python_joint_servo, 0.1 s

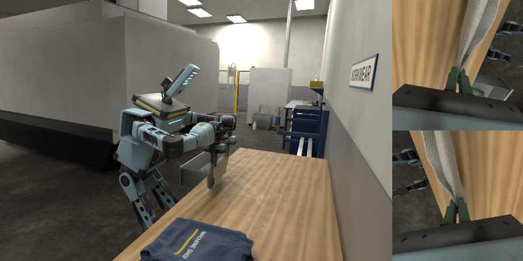R joints 104 31 -78 107 85 -100 -14, 457 -113 977, 0 0 -100, 100 -2 0, 7. L joints 102 29 -76 105 83 -102 -17, 466 106 977, 1 1 -100, -100 2 -1, 7. Torso joints 440. Base. Camera 874 -1391 1449, -38 90 -20, 92 39 2
right.servo_j([1.818, 0.540, -1.359, 1.869, 1.489, -1.740, -0.246])
right.gripper.move(0.007)
left.servo_j([1.787, 0.500, -1.319, 1.827, 1.446, -1.775, -0.296])
left.gripper.move(0.007)
torso.move(0.440)
base.move(0.000, 0.000, 0.000)

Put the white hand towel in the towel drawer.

right.servo_j([1.818, 0.536, -1.361, 1.859, 1.485, -1.739, -0.251])
right.gripper.move(0.004)
left.servo_j([1.786, 0.499, -1.320, 1.817, 1.444, -1.773, -0.305])
base.move(-0.033, 0.001, 0.000)
